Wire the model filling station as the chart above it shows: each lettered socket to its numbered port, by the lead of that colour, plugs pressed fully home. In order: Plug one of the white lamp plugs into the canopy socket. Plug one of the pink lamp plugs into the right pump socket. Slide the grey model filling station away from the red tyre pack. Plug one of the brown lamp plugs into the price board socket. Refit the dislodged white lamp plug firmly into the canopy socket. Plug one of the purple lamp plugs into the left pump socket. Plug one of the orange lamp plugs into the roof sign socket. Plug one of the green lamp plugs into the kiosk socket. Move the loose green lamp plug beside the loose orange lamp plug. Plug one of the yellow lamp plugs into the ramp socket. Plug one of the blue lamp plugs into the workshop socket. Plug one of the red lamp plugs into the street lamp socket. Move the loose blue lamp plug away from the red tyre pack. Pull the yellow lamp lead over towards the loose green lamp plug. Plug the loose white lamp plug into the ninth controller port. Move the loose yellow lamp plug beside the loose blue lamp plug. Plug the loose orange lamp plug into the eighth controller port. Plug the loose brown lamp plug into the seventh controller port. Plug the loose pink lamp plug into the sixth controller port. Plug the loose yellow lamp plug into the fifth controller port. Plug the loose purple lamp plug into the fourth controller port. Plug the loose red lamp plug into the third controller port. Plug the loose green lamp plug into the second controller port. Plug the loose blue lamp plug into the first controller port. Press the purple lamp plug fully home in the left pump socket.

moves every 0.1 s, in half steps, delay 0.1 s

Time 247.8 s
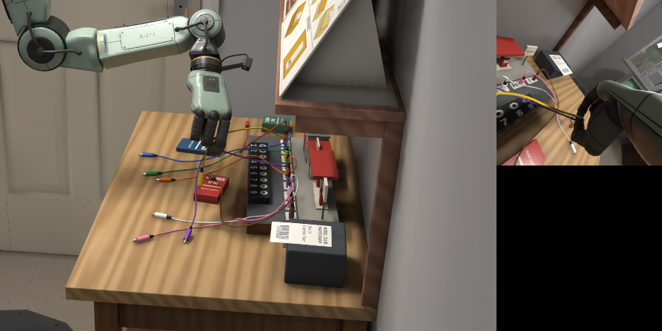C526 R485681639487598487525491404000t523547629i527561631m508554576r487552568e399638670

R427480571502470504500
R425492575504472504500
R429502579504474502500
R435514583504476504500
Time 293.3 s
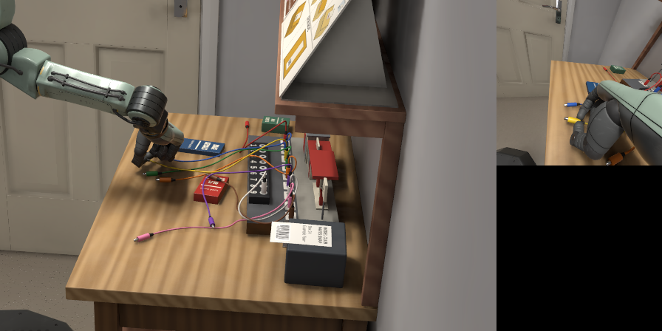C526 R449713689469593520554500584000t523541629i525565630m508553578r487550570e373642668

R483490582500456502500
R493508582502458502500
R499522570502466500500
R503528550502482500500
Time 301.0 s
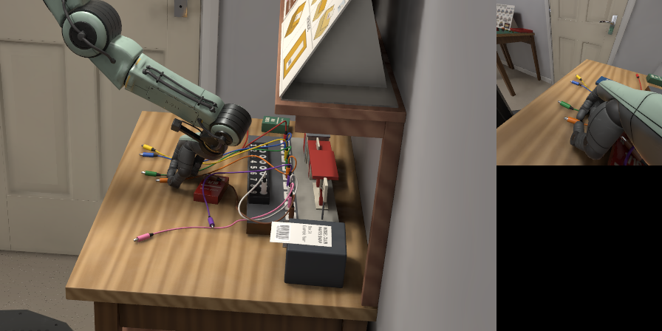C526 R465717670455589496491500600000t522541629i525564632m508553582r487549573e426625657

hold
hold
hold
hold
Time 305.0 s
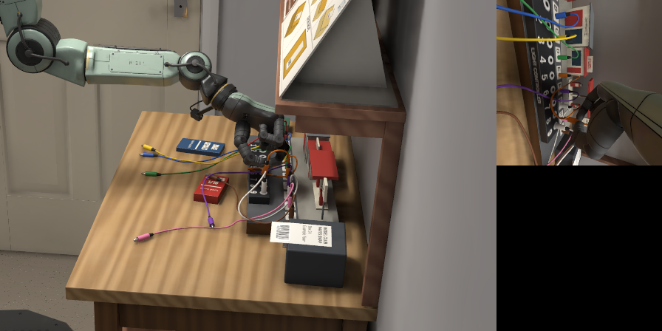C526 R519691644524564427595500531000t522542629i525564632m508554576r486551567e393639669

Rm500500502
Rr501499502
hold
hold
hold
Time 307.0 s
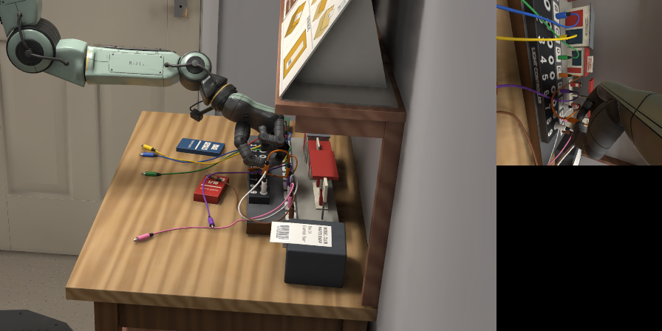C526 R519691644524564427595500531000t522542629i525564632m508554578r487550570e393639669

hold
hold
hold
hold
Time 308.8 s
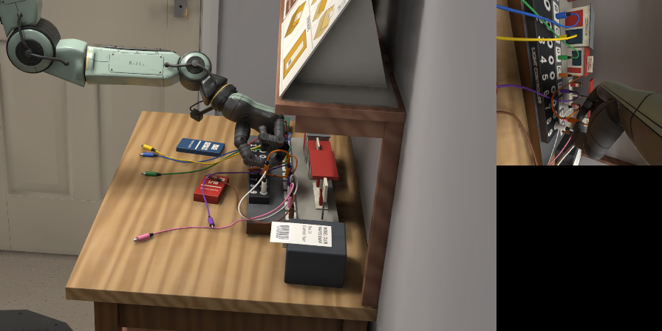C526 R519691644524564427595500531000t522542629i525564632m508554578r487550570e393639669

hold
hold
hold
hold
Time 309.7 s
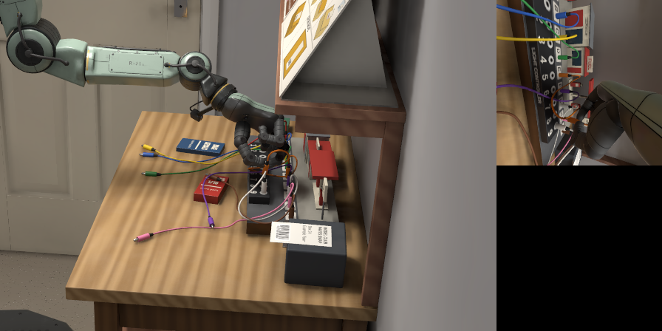C526 R519691644524564427595500531000t522542629i525564632m508554578r487550570e393639669

hold
hold
hold
R502516500
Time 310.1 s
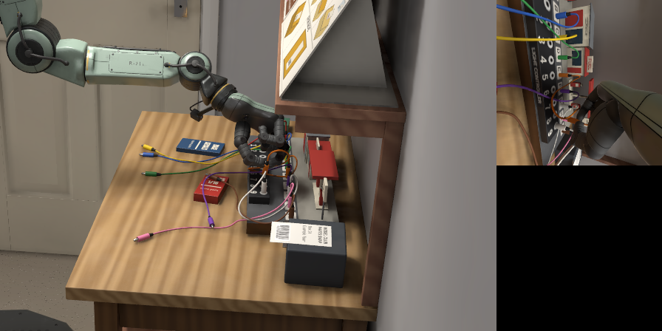C526 R519691644524564427595500531000t522542629i525564632m508554578r487550570e393639669

R502530500t501504498m500499501
R502528502m500499502r500500501
R502518502
R500510502m500500502r500500502
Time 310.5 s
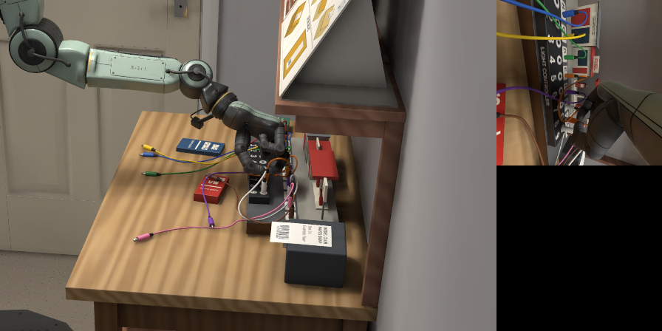C526 R520697644523564427595500531000t522542629i525564632m508553579r487550570e394639669

R498502502
R498502502
R498502502
R498502504
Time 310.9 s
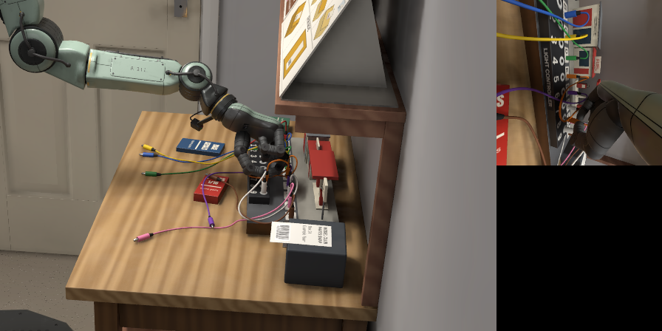C526 R520697644524564427595500531000t522541629i525564632m508553581r487550572e394639670

R496502506
R496502508
R496502508t500505498
R496502504i501494497m500500499r500500499
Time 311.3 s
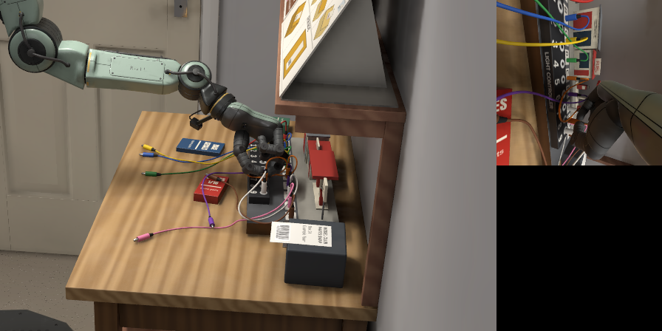C526 R519697646524564427595500531000t522541629i525565632m508553581r487550572e394639670

Rt501506497m500501497r500500497
Rt501507497i501493496r500501497
Rm500501497r500501497
Rt501509496i502491494m500500499r500501499
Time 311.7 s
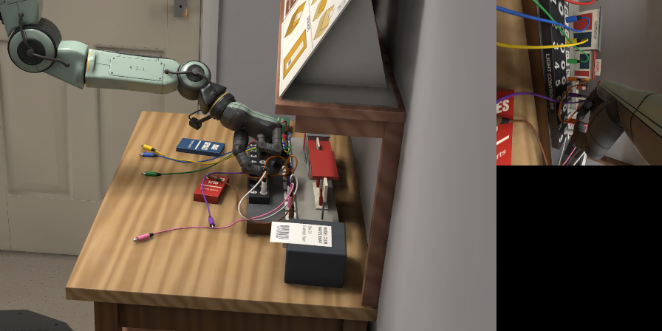C526 R519697646524564427595500531000t522542629i525565632m508554578r487551569e393639670

R498502500t502515492i503485490m500500501r500500501
Rt503522488i505479485m500500501
R498504500i505478485m500500499r499500500
Rt503522487r500500499
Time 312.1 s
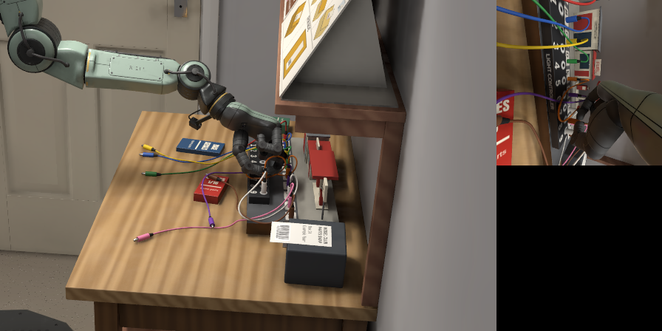C526 R519698646524564427595500531000t521542629i525565632m508554578r486551569e393639670

R496504498i505478484r500500498
R496506498t504523487
hold
R498508498
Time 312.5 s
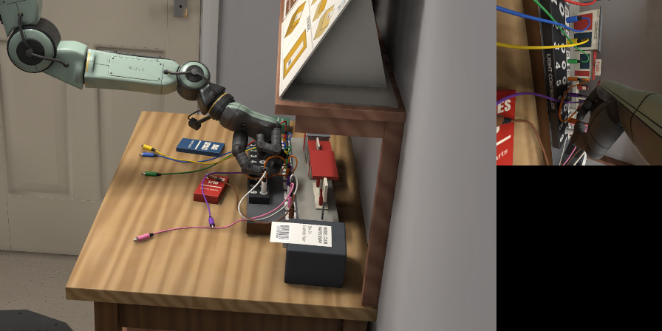C526 R519698646524564427595500531000t522542629i525565633m509554576r486551568e393639670

R496510498
R494512498
R494516498
R494518498
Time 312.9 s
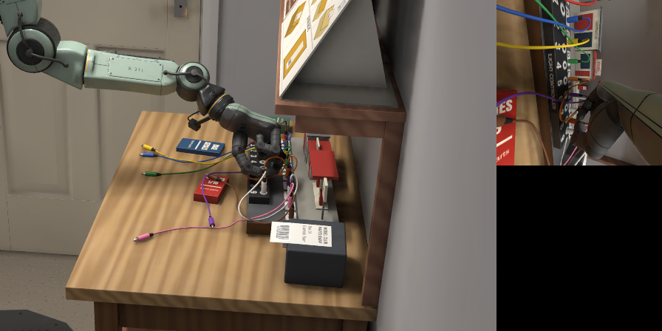C526 R518698646524564427595499531000t522542629i525565633m509554576r486551567e393639670

R494520498
R494522496
R494520496
R492518496
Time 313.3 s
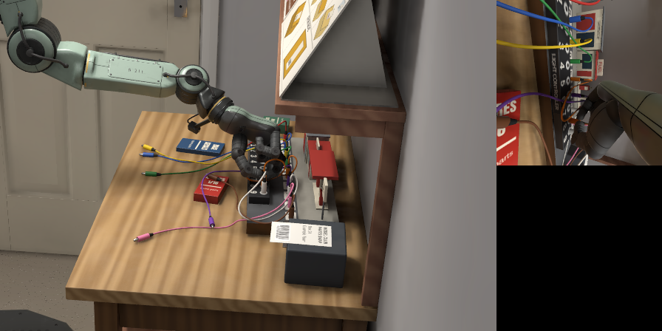C526 R518700646524564427595499531000t521543629i524565633m509554576r486551567e393639670

hold
R494518496
hold
hold
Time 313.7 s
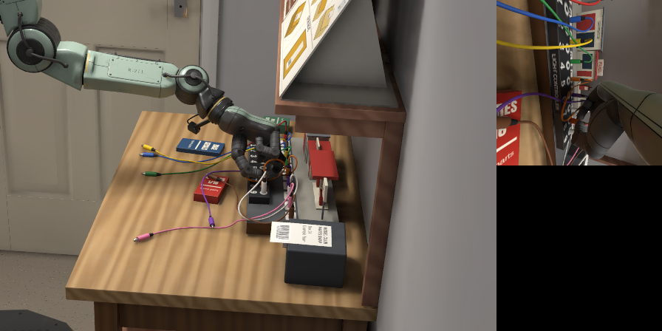C526 R518700646525564427595499531000t521543629i524566633m509554576r486551567e393639670

hold
hold
R498508498500500502500t504519489i505480485r500500501
R500502500500500500500t503509495i502492492m500499505r500498505
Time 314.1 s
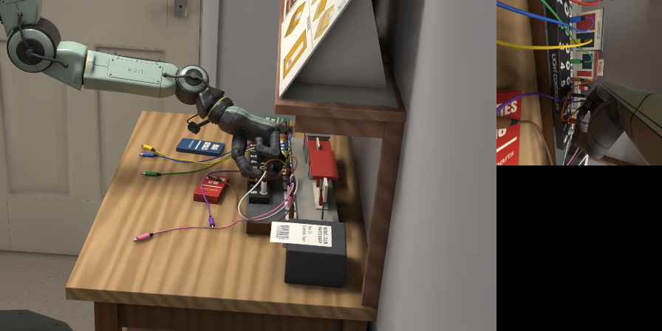C526 R518700646524564427595499531000t521543629i524566633m509554576r486551568e393639670

R500500500t502496501i500507497m499501508r500500508
R500498500t501492500i499512498m499499512r500498510
R500492506t501490501i498513499r500498508
R498486510t500493500i498511500
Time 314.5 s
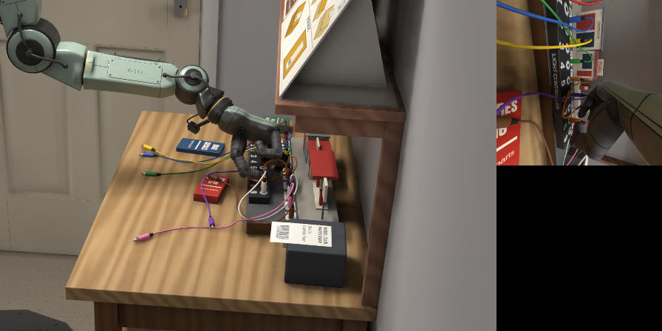C526 R518699646524564427595499531006t522538629i524574630m508553587r486549577e393640670

R496480516t500498500i499507500
R494474520
R492466526i500500501
R491460530i500497501
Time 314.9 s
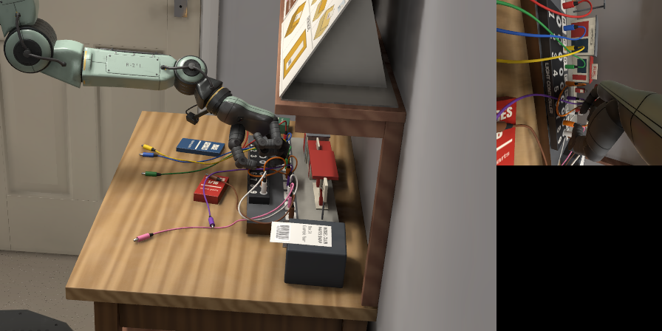C526 R517694650525564427595499531014t522534629i523583630m508552589r486548580e391640670

R489454536i500496500
R487450536
R485438528506496502500
R482432516514492506500i500499500
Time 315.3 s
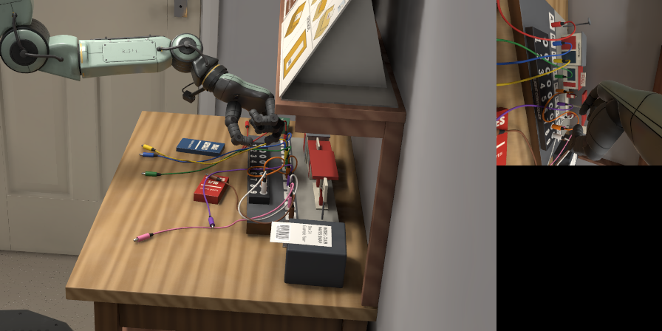C526 R514682658526565429595499533012t522534629i523579631m508552589r486548580e387641671

R480444506522488510500
R480458502528484511500
R480470500530482513500
R480484498532480517500
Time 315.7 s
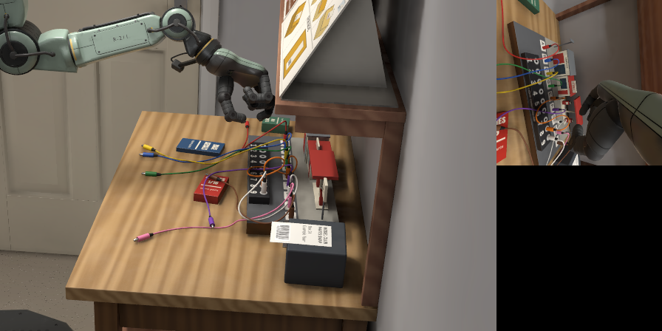C526 R510673660527578443591499542012t522534629i523579631m508552589r486548580e384641670

R480494496532480519500
R482504492534478521500
R480516490536476525500
R478528490539474527500
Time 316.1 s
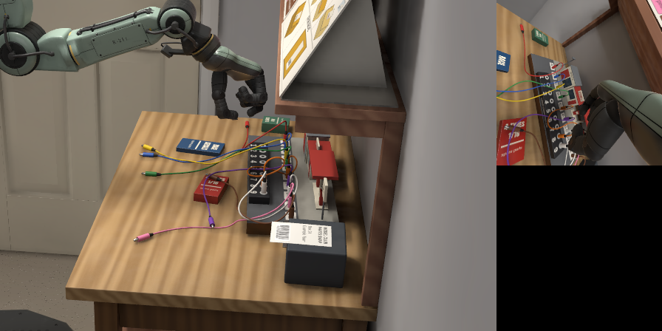C526 R505673661521593469583500556012t522534629i523579631m508552589r486548580e387641667

R478542490539472531500
R480556490537474533500
R482564492533476531500
R484568494525480528500
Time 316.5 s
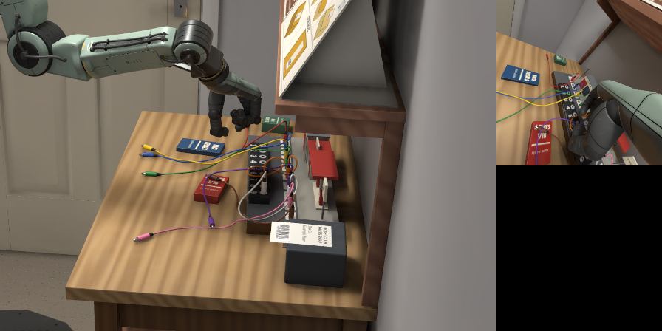C526 R499684661502600498569500572012t522534629i523579631m508552589r486548580e397638661

R486570498518484524500
R488562500512490516500
R492550500506494508500
R496530500
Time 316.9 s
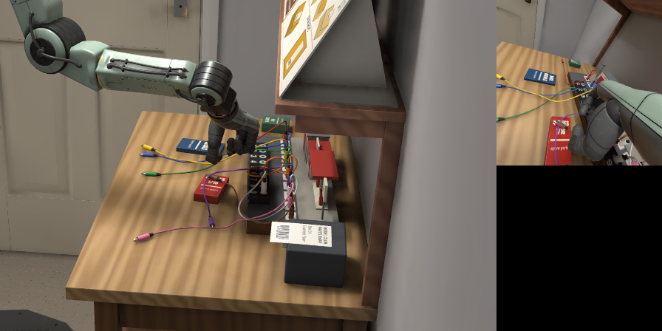C526 R495699661486598510560500580012t522534629i523579631m508552589r486548580e408634656

R498512500
hold
hold
hold
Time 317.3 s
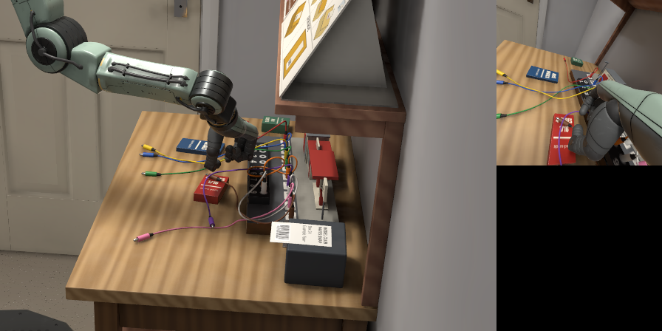C526 R495701661486599510560500580012t522534629i523579631m508552589r486548580e408634656

hold
hold
hold
hold
hold
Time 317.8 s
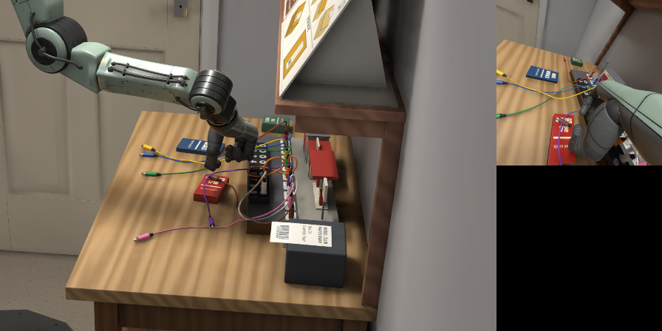C526 R495701661486599510560500580012t522534629i523579631m508552589r486548580e408634656

hold
hold
hold
hold
hold
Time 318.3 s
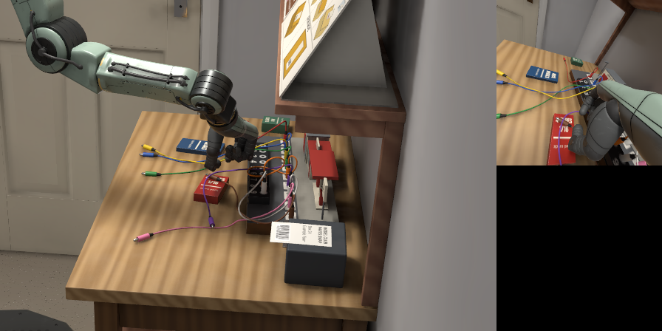C526 R495701661486599510560500580012t522534629i523579631m508552589r486548580e408634656

hold
hold
hold
hold
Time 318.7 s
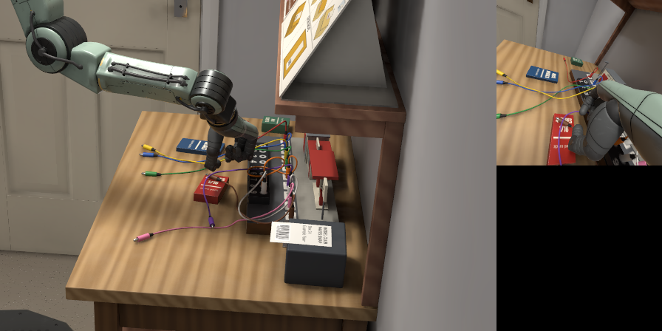C526 R495701661486599510560500580012t522534629i523579631m508552589r486548580e408634656

R496516508t500501500i500498500
R492530514502502500500t500500499i500499500
R488536516t501505498i501494498m500500499r500501498
R490536512t500501500i500498500m500500501r500501500
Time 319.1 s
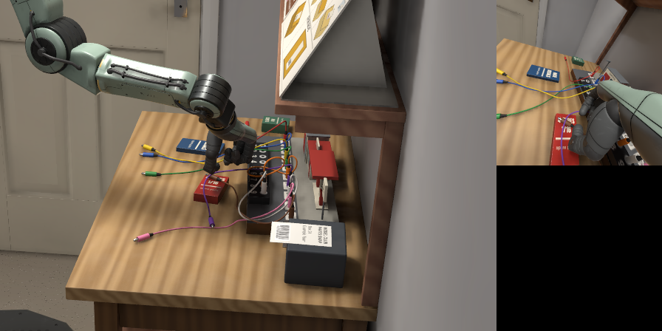C526 R494704662486598511561500579011t522535629i523578631m508552589r486548580e407634656

R492532508
R496526504t500506498i501494497m500500498r500500499
R498516500t500499500i500499500m500501500r500499500
Rt500499500i500499500
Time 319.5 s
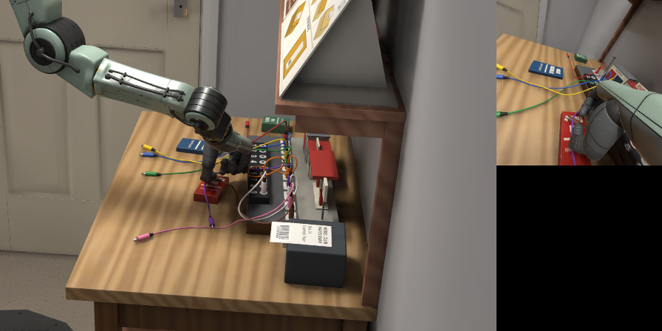C526 R493711664486598511561500579007t522538628i524574630m508552589r486549580e407635657

Rt500501500i500498500m500500499r500500499
Rt500506498i501493497m500500496r500500496
Ri501494498
Rt500503500i500497500m500500496r500500496
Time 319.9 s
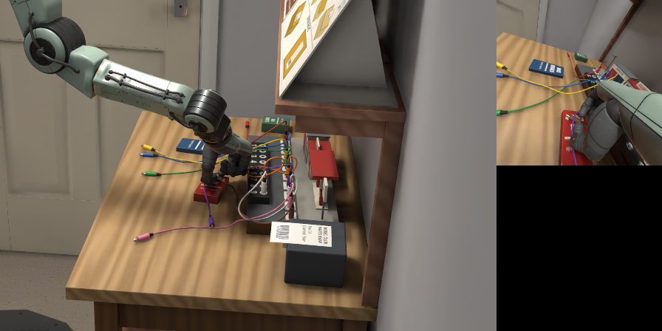C526 R493712664486598511561499579002t522540627i524570629m508552587r486548578e407635657

Rt500500501i500500501m500500496r500500497
Rt500500501r500500497
R500504500t500501500i500499500m500500496r500501497
Rt500502500i500498500m500500496r500501497
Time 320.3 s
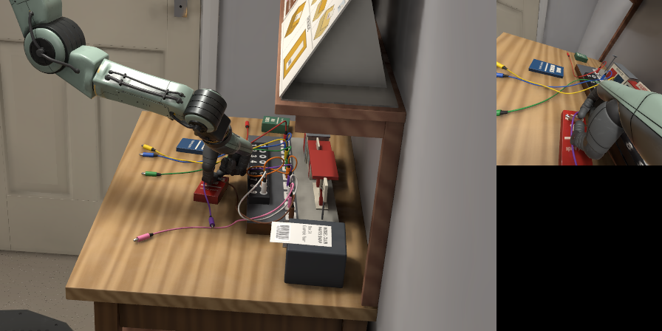C526 R493712664486598511561500579000t522542627i525568629m508553582r486548573e407635657

hold
Rm500501498r500501498
Rt500503500i500498500r500502499
Rt500503499
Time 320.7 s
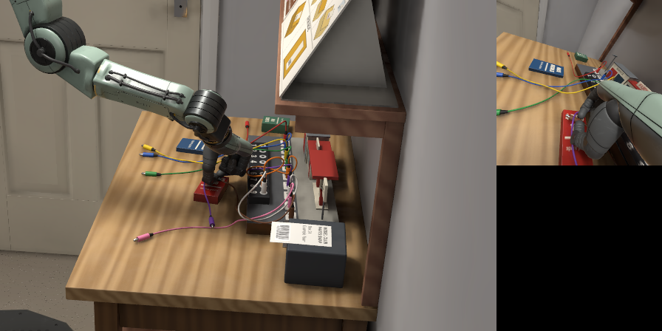C526 R493712664486598511561500579000t522543628i525568629m508553578r486550570e407635657

Ri500497499
Rt500503499
hold
hold
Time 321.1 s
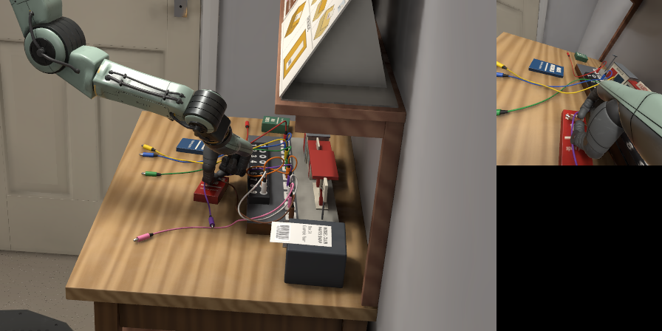C526 R493712664486598511561499579000t523543628i525568630m508554577r486551569e407635657

R500496500494500494500t500504498i501496498
R502492500488500484500t500506497i501494497r500500499
R502488500482500476500i501493497m500500499
R500484500475502468500t501507497r500500498
